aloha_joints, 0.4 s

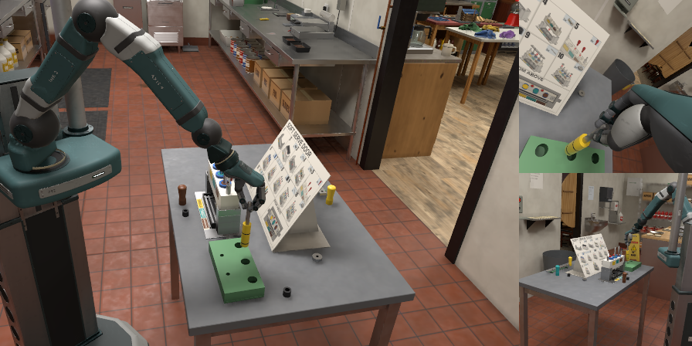R joints -34 28 112 2 0, 520 332 1059, 1 1 -100, 83 56 1, 3, tips 15 37 124, 22 56 126, 4 54 124. Torso joints 748. Base. Camera 1157 -431 1714, -55 68 -49, 75 65 7
[-0.599, 0.493, 1.949, 0.040, 0.001, 0.03, 0.015, 0.037, 0.124, 0.022, 0.056, 0.126, 0.004, 0.054, 0.124, 0.748, 0.000, 0.000, 0.000]

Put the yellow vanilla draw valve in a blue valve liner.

[-0.767, 0.322, 1.942, 0.222, -0.004, 0.00, 0.017, 0.048, 0.121, 0.021, 0.046, 0.122, 0.004, 0.052, 0.123, 0.748, 0.000, 0.000, 0.000]
